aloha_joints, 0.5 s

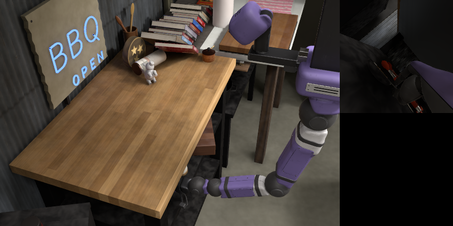R joints -6 6 72 5 -8 -9, 593 51 641, 55 -10 -83, 83 17 53, 0, tips 14 42 121, 20 50 120, 4 50 122, -12 50 119, -28 50 106. Torso joints 180. Base. Camera 57 1006 1982, 32 -71 -63, -93 -38 -5
[-0.112, 0.104, 1.260, 0.083, -0.146, -0.164, 0.00, 0.014, 0.042, 0.121, 0.020, 0.050, 0.120, 0.004, 0.050, 0.122, -0.012, 0.050, 0.119, -0.028, 0.050, 0.106, 0.180, 0.000, 0.000, 0.000]

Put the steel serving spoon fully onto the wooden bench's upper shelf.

[-0.118, 0.115, 1.294, 0.094, -0.252, -0.182, 0.14, 0.015, 0.030, 0.121, 0.020, 0.063, 0.123, 0.003, 0.063, 0.122, -0.012, 0.062, 0.119, -0.028, 0.064, 0.108, 0.180, 0.000, 0.000, 0.000]
